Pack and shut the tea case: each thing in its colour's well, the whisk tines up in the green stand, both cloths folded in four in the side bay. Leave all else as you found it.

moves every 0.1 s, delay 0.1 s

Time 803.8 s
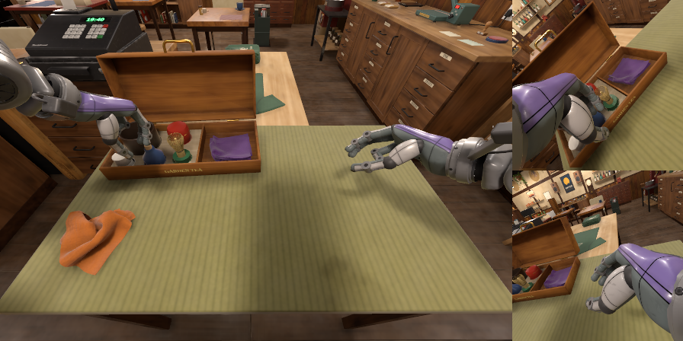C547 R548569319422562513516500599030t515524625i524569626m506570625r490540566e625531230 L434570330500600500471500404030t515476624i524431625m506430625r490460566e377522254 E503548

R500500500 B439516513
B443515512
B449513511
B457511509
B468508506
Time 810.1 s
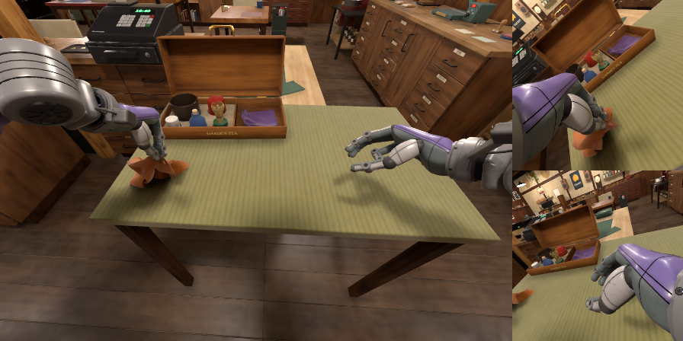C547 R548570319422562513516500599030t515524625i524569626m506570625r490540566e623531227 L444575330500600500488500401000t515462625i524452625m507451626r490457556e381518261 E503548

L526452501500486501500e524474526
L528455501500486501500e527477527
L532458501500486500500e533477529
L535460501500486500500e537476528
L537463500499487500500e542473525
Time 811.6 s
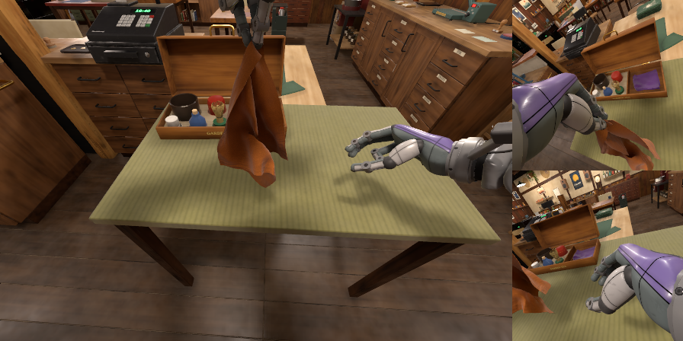C547 R548569319422562513516500599030t515524625i524569626m506570625r490540566e623531227 L498520330499600500556500417000t515462625i524452625m507451625r490457556e441481286 E503548

L508497500500498500500
L504499500
hold
hold
hold
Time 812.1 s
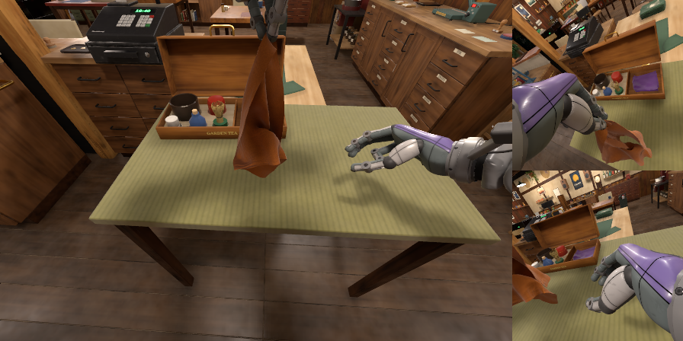C547 R548569319422562513516500599030t515524625i524569626m506570625r490540566e623531227 L502518330499600500558500419000t515462625i524452625m507451625r490457556e446481286 E503548

hold
hold
hold
hold
hold
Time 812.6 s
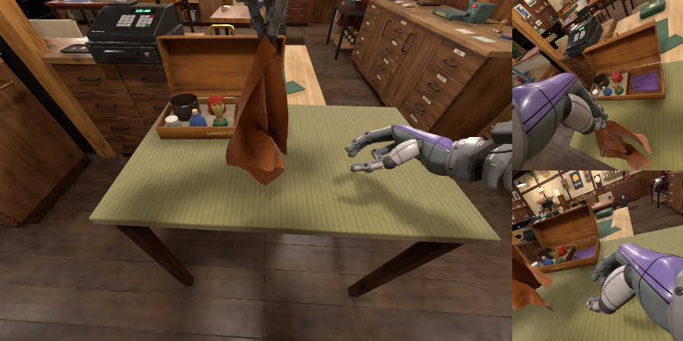C547 R548569319422562513516500599030t515524625i524569626m506570625r490540566e623531227 L502518330499600500558500419000t515462625i524452625m507451625r490457556e446481286 E503548

hold
hold
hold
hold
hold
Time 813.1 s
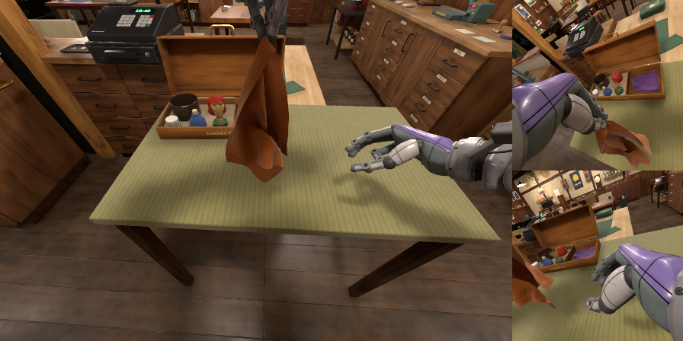C547 R548569319422562513516500599030t515524625i524569626m506570625r490540566e623531227 L502518330499600500558500419000t515462625i524452625m507451625r490457556e446481286 E503548

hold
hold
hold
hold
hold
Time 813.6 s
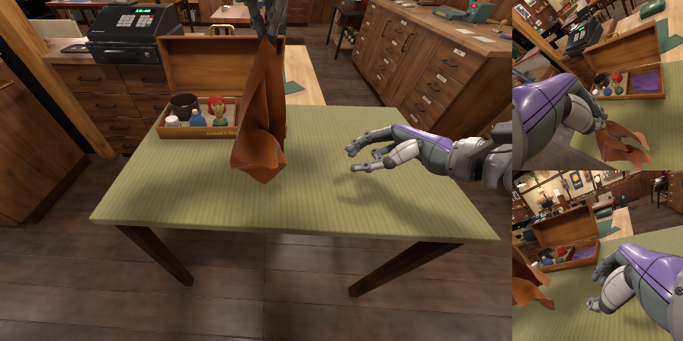C547 R548569319422562513516500599030t515524625i524569626m506570625r490540566e623531227 L502518330499600500558500419000t515462625i524452625m507451625r490457556e446481286 E503548

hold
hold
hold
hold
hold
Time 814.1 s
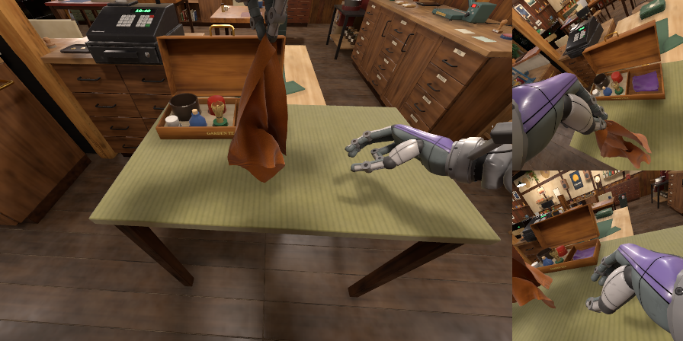C547 R548569319422562513516500599030t515524625i524569626m506570625r490540566e623531227 L502518330499600500558500419000t515462625i524452625m507451625r490457556e446481286 E503548

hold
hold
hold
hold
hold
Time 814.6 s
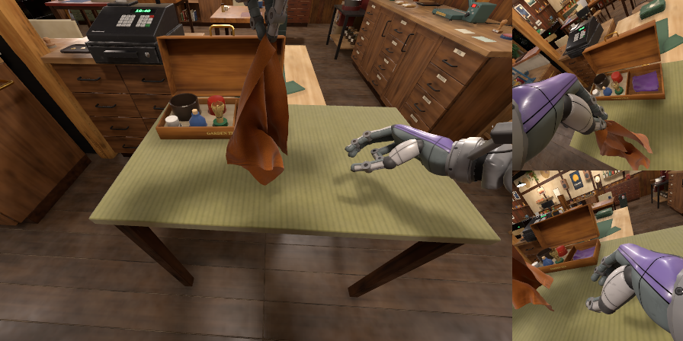C547 R548569319422562513516500599030t515524625i524569626m506570625r490540566e623531227 L502518330499600500558500419000t515462625i524452625m507451625r490457556e446481286 E503548

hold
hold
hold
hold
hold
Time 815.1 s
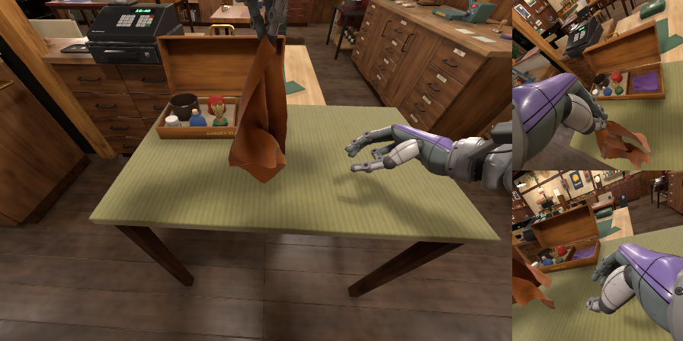C547 R548569319422562513516500599030t515524625i524569626m506570625r490540566e623531227 L502518330499600500558500419000t515462625i524452625m507451625r490457556e446481286 E503548

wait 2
R493505501501500503500
R485510503501500507500
R478514504502500509500
R475517504502500510500
R474516502502499511500
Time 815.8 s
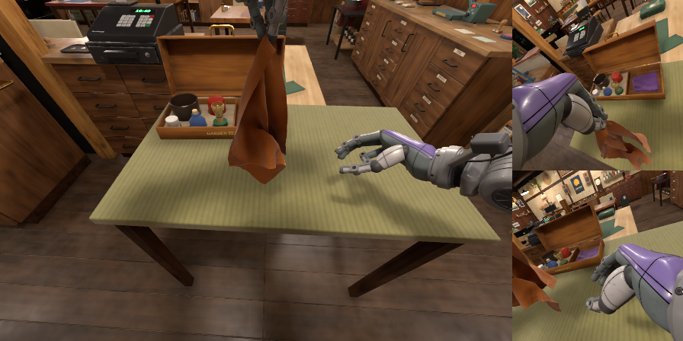C547 R542573320418555514516499599030t515524625i524569626m506570625r490540566e623532232 L502518330499600500558500419000t515462625i524452625m507451625r490457556e446481286 E503548

R475515502502499511500
R476515503502499511500
R477515503502500510500
R472518504502500512500
R467521505503500514500
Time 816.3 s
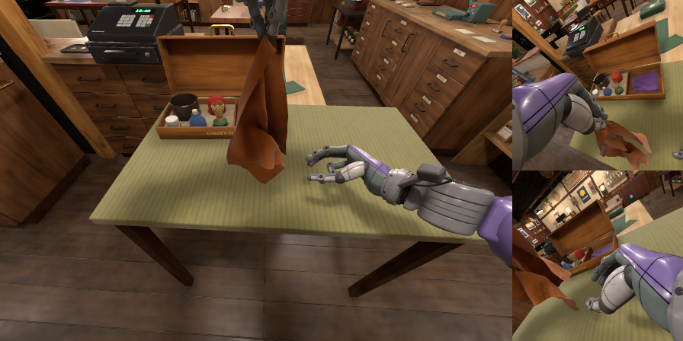C547 R528581322408537514514498599030t515524625i524569626m506570625r490540566e619548239 L502518330499600500558500419000t515462625i524452625m507451625r490457556e446481286 E503548

R468520504502500512500
R471515504501500507500
R473509504501500503500
R474507503
R477505503
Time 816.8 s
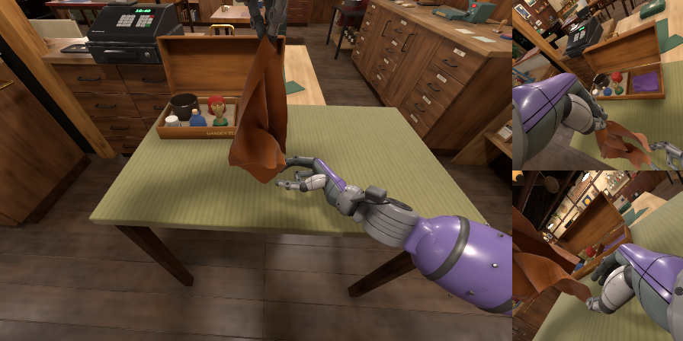C547 R512588324403521514514497599030t515524625i524569626m506570625r490540566e608572242 L502518330499600500558500419000t515462625i524452625m507451625r490457556e446481286 E503548

R481504503
R488503502
hold
hold
hold
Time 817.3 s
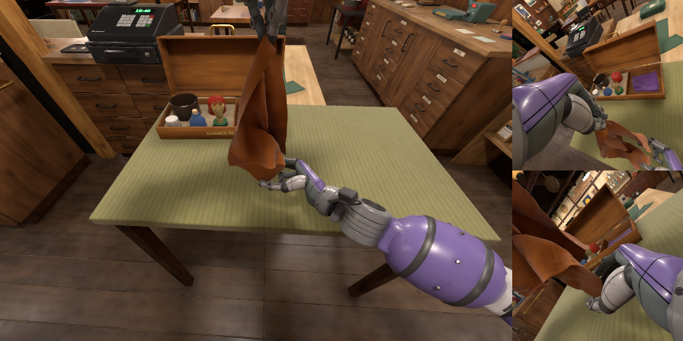C547 R504590325403521514514497599030t515524625i524569626m506570625r490540566e602577245 L502518330499600500558500419000t515462625i524452625m507451625r490457556e446481286 E503548

hold
Rt500505500i500494500m500495500
hold
Rt500505500i500494500m500495500
Rt500505500i500494500m500494500
Ri500494500m500495500
Rt499505500i500493500m500494500
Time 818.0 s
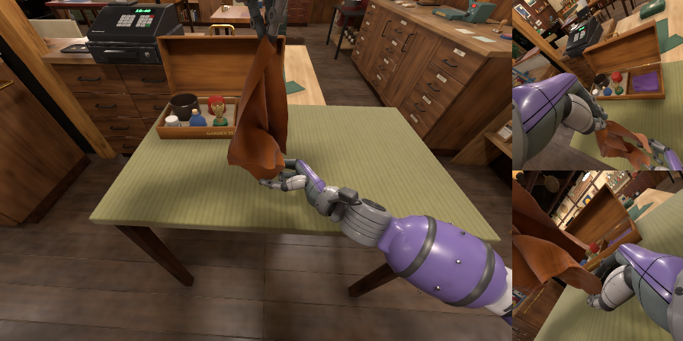C547 R504590325403521514514497599017t516530625i524562626m506563626r490540566e603577245 L502518330499600500558500419000t515462625i524452625m507451625r490457556e446481286 E503548

Rt499505500i499493500m500494500
Rt500505500i499493500m500494500
Rt500505500m500494500
Rt500505500i500495499m500494500
Rt500505500i500495499m500494500
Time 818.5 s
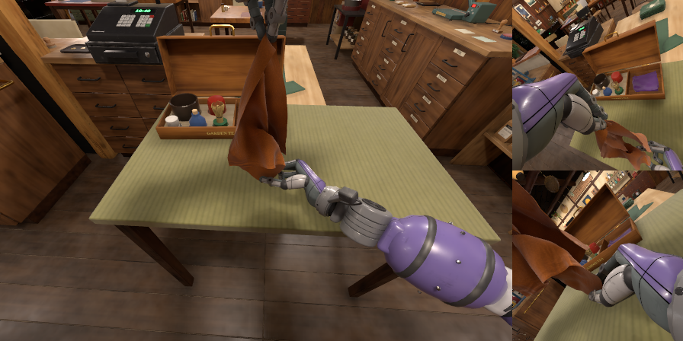C547 R504590325403521514514497599001t515537625i524552626m506554626r490540566e603577245 L502518330499600500558500419000t515462625i524452625m507451625r490457556e446481286 E503548

Rt500507499i500495498m500493499
Ri499496499m499496498
Rt502512496i498494498m499494496r500500499
Rt503517494i497492497m499492495r500500497
Rt503519493i497491497m499491495
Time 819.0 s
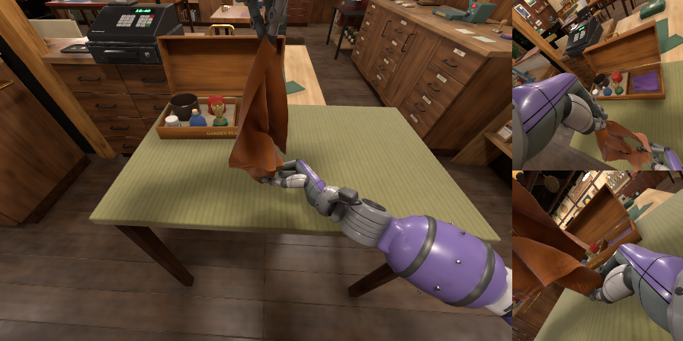C547 R504590325403521514514497599000t513538625i524549625m506551626r490540566e603577245 L502518330499600500558500419000t515462625i524452625m507451625r490457556e446481286 E503548

Rr500500497
Rr500500497
R501497500499501499500 L498501500500500499500
R503491501498501496500r500500497 L494505498501501497500
R506482503497501492500r500501497 L489511496502502494500
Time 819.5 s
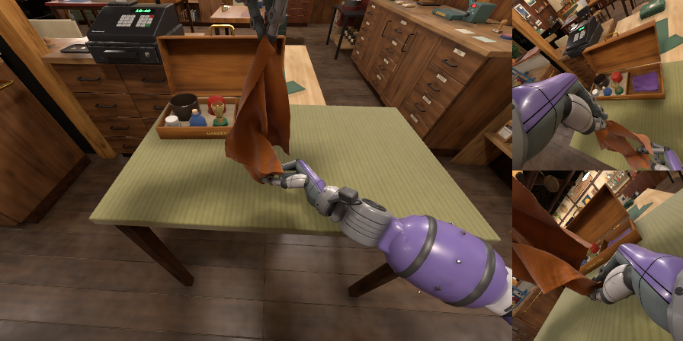C547 R504590325404522515515498599000t513539625i524547625m506551626r490540561e603577246 L502518330500600500558500419000t515462625i524452625m507451625r490457556e446481286 E503548

R511473505496502488500 L483517494504504491500
R514466506494503485500r500501498 L478520492505505489500
R515463506493504483500r500501498 L476522491505506489500
R516462506493504482500 L476523491504506488500e450518492
R516461506493503482500r500501499 L477524491504506487500e450523490
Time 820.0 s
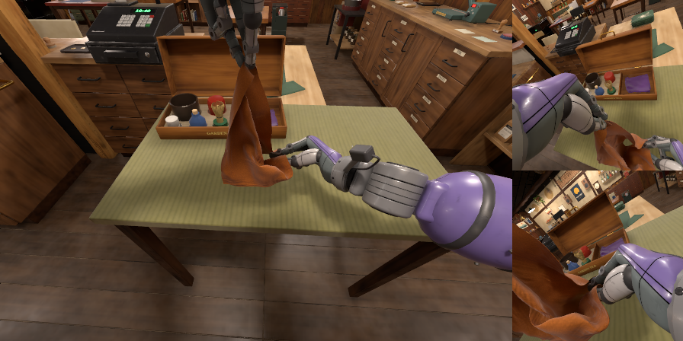C547 R510576328412544517520503598000t513539625i524547625m506551626r490541557e611554256 L493527327516598507552498414000t515462625i524452625m507451626r490457556e425487286 E503548

R513462506493503483500r500501499 L479523492505506488500e454532492
R511461505493503483500 L480522493505506488500e456538491
R508463505493503483500 L482520494505506488500
R505462504493503483500 L484520494505506487500
R502462503493503483500e482463523 L486520495505506488500
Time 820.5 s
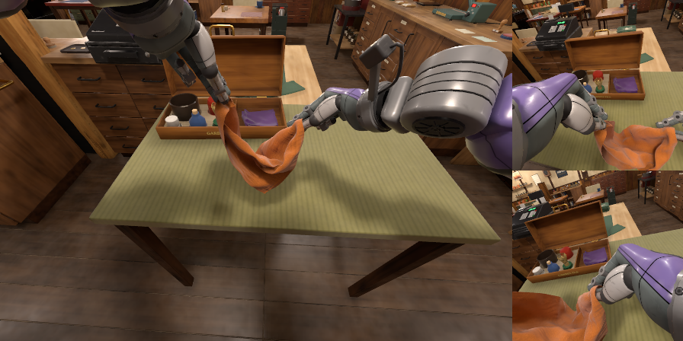C547 R518557331431571514528508596000t513539625i524547625m506550626r490543555e610533264 L483539323539591513541495409000t515462625i524452625m507451626r490457556e401503280 E503548

R500461502493504483500 L487520495504504491500
R498461502493504482500 L489520495503503493500
R495461501493503482500 L492520496502503494500
R492462499493503483500 L494519498502503495500
R490465498494504484500 L497516499502502495500
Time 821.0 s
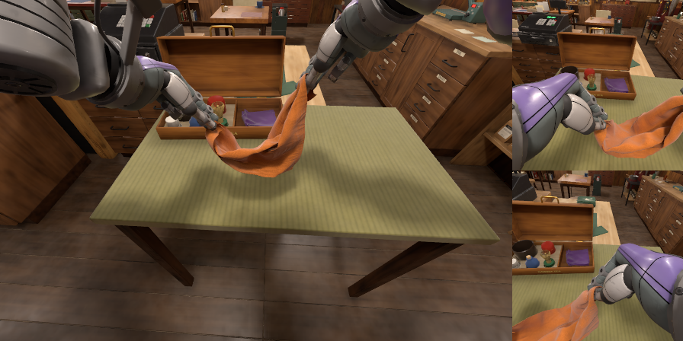C547 R519537332458591507537510593000t513539625i524547625m506550626r490543555e597514277 L478549321555582515532496405000t515462625i524452625m507451626r490457556e387517270 E503548

R489470498495503486500 L499513500501502496500
R491479499496502490500e474476506 L501508500501502497500
R495487499498501494500e484484502 L501505500501501498500
Re494493500
R500499500
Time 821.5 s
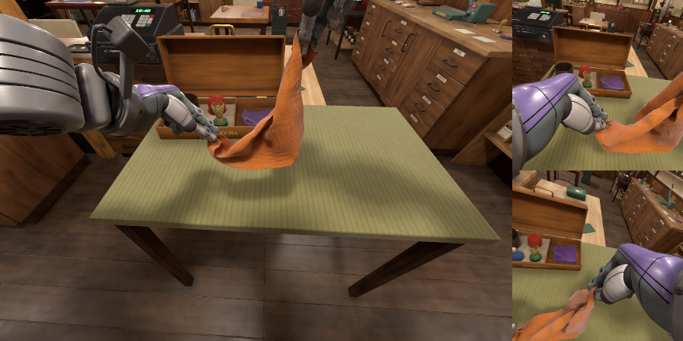C547 R515523330479598500543509590000t513539625i524547625m506550626r490543555e582499282 L477555320561578515529496404000t515462625i524452625m507451626r490457556e383522267 E503548

hold
hold
hold
hold
Lt502483494i498507497m499507496
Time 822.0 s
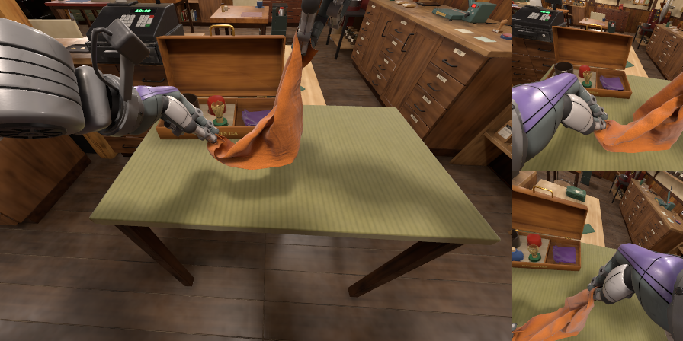C547 R515523330479598500543509590000t513539625i524547625m506550626r490543555e582499282 L477555321561578515529496404000t515462625i524452625m507451626r490457556e383522266 E503548

Lt501493497i500497500m499498498r500501503
Lt501508499i501485502m500485500r500501505
Lt500516499i501478501m499479500r500503507
Lt501518500i500479499m500481500r500502507
Lt500511501m500490500r500501505
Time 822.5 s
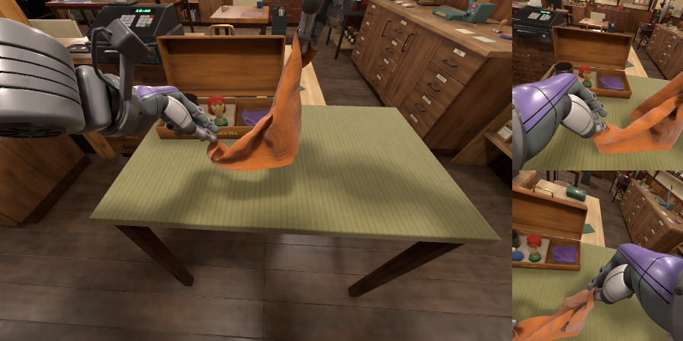C547 R515523330479598501543509590000t513539625i524547625m506550626r490543555e582499282 L477555321561578515529496404014t515468624i525441627m507438625r490459561e383522267 E503548

Lt500504500r500500503
Li499499500
hold
hold
R500499500499500499500 L499502500
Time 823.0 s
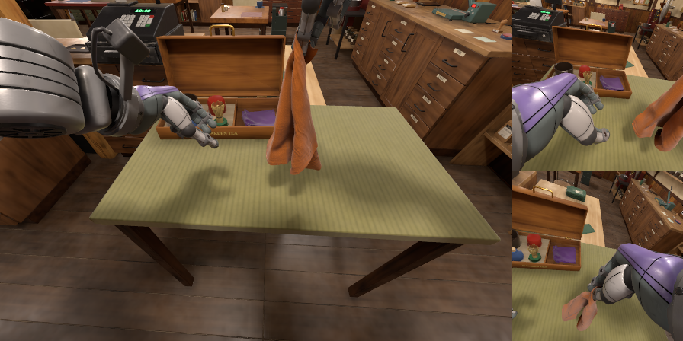C547 R515523330479598501543509590000t513539625i524547625m506550626r490543555e582499282 L477555321561578515529496404035t515478624i524428625m507428625r490460566e383522267 E503548

R499499500498501497500 L496507499501501497500
R499498500498502494500 L493513498503503494500
R497497500497502490500 L489518497503504492500
R497496501495502487500e476481501 L488520497504504492500
R497496501494503486500e474477498 L487522497504504491500
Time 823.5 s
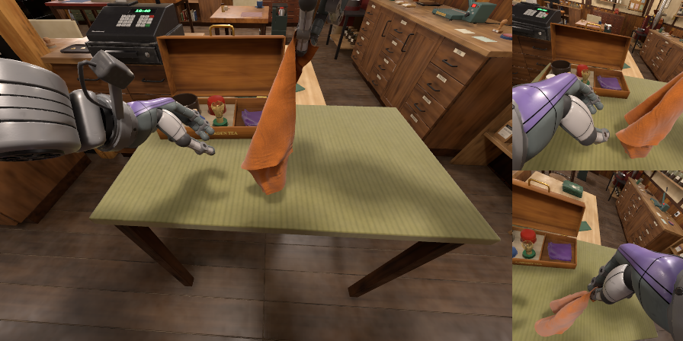C547 R515522330487599497545508589000t513539625i524547625m506550626r490543555e577496283 L475560320567573515525497403035t515478624i523428625m507428625r490460566e379527260 E503548

R498495501495503486500 L488521497503504492500
R498496500495503486500 L490517498503503493500
R498496501494503485500e471487500 L493512498502502495500
R498496501494503485500e470486498 L496506499501501497500
R498496501495503486500e470485495
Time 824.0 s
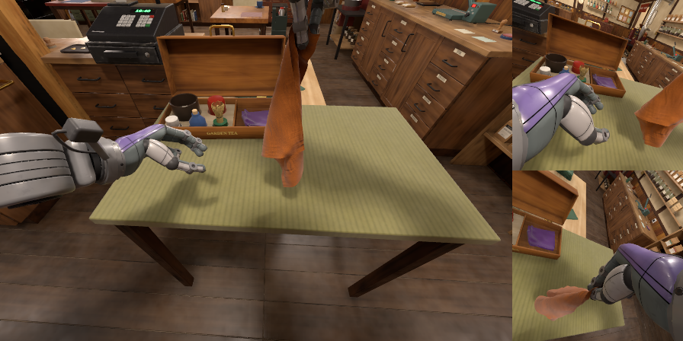C547 R515520330513598486552505585000t513539625i524547625m506550626r490543555e562487284 L470569319577563515519500402035t515478624i523428625m507428625r490460566e374532247 E503548

R498497501495503487500e470485493
R498497501496502488500e473487493
R499498501497501491500e480491495
R499499501498501495500
R500499500
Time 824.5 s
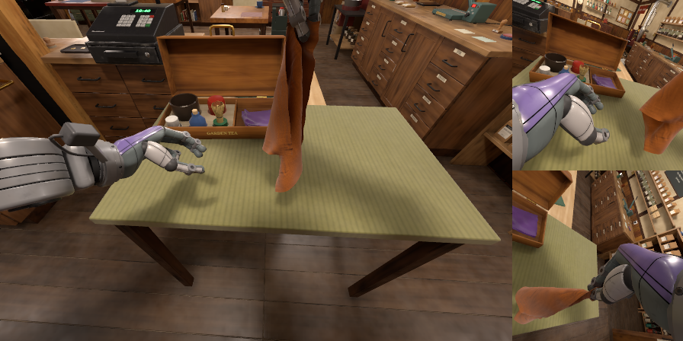C547 R515518330533592477556500583000t513539625i524547625m506550625r490543555e548480281 L469569319577562515519500402035t515478624i523428625m507428625r490460566e374532247 E503548

hold
hold
hold
hold
hold
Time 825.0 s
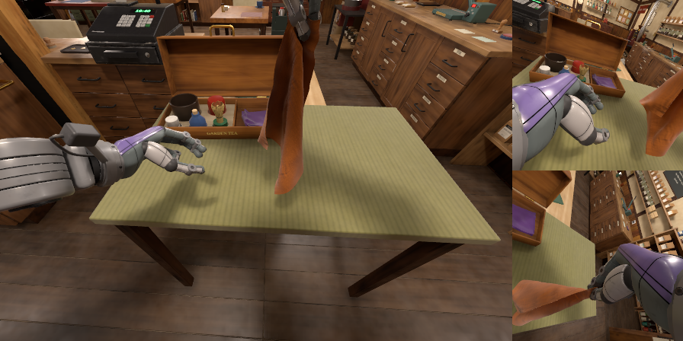C547 R515518330535591476557500582000t513539625i524547625m506550625r490543555e547480281 L469569319577562515519500402035t515478624i523428625m507428625r490460566e374532247 E503548

hold
hold
hold
hold
hold
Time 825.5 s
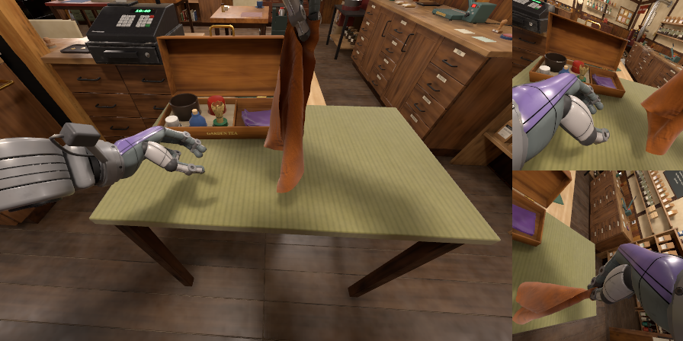C547 R515518330535591476557500582000t513539625i524547625m506550625r490543555e547480281 L469569319577562515519500402035t515478624i523428625m507428625r490460566e374532247 E503548

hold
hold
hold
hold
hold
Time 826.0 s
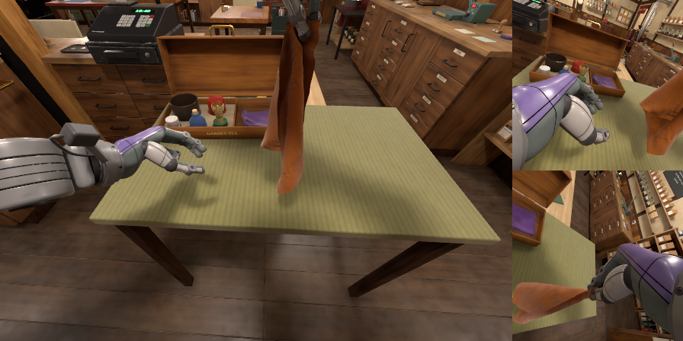C547 R515518330535591476557500582000t513539625i524547625m506550625r490543555e547480281 L469569319577562515519500402035t515478624i523428625m507428625r490460566e374532247 E503548

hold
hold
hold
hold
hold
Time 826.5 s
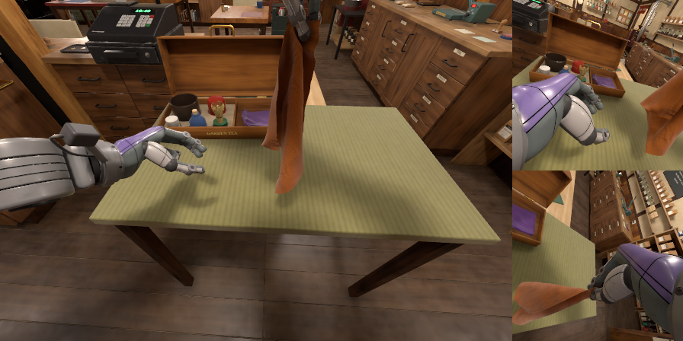C547 R515518330535591476557500582000t513539625i524547625m506550625r490543555e547480281 L469569319577562515519500402035t515478624i523428625m507428625r490460566e374532247 E503548

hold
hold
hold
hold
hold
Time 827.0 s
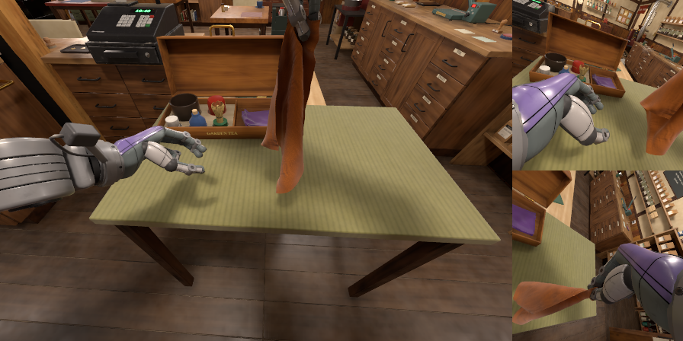C547 R515518330535591476557500582000t513539625i524547625m506550625r490543555e547480281 L469569319577562515519500402035t515478624i523428625m507428625r490460566e374532247 E503548

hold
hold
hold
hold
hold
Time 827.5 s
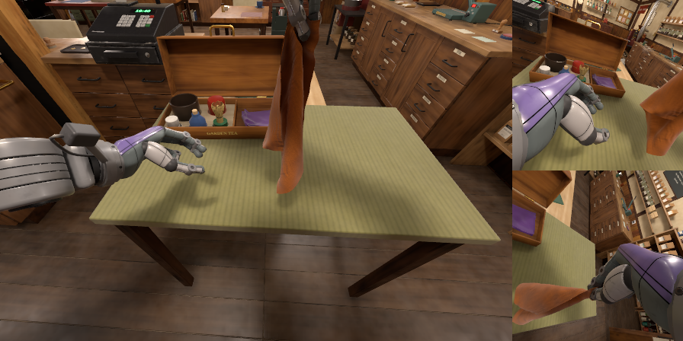C547 R515518330535591476557500582000t513539625i524547625m506550625r490543555e547480281 L469569319577562515519500402035t515478624i523428625m507428625r490460566e374532247 E503548

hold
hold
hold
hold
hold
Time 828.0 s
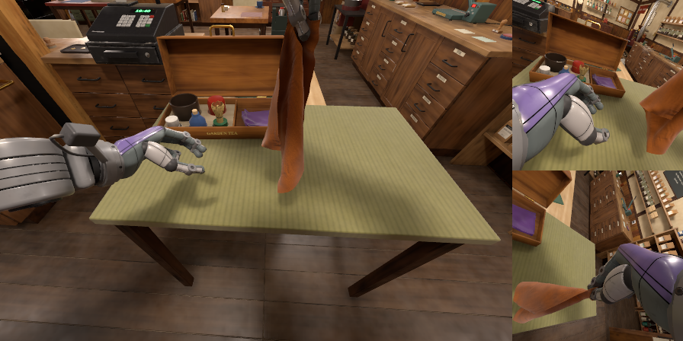C547 R515518330535591476557500582000t513539625i524547625m506550625r490543555e547480281 L469569319577562515519500402035t515478624i523428625m507428625r490460566e374532247 E503548

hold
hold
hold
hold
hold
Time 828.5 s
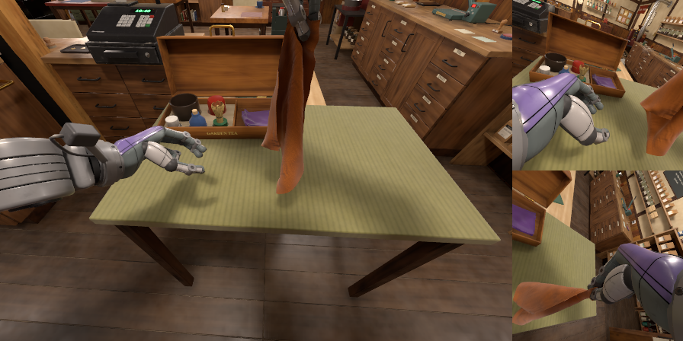C547 R515518330535591476557500582000t513539625i524547625m506550625r490543555e547480281 L469569319577562515519500402035t515478624i523428625m507428625r490460566e374532247 E503548

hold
R501502504500502500500 L504499502497498501500t500496500i500505500m500505500
R502504507500504500500e494501501 L509497505494496503500
R504507512500507500500e491503502 L515495508490493504500t500496500m500505500
R506508515500509500500e489506505 L519494510488491504500t500499500i500501500m500501500e517489542
R508511519500512500500e486511508 L522493512486490505500t500495499i500502499m500503499r500500499
